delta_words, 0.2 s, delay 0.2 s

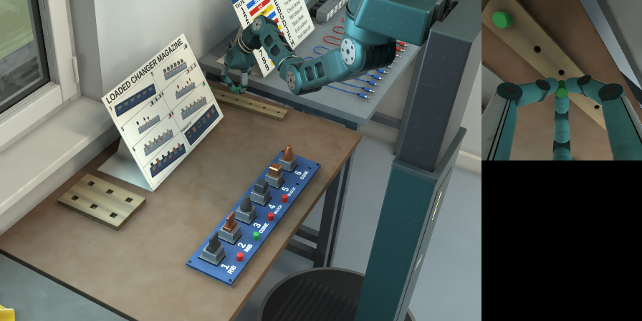R 48 1202 1850, 0 100 0, 99 0 -13, 11, tips 0 -14 151, 12 7 151, -12 7 151. Base. Camera 1264, 3 63 77, 100 -5 0

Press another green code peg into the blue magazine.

R right 37 up 14 near 57 cw 3 tipright 1 close 11t500512494i484490490m516491490 B500500500
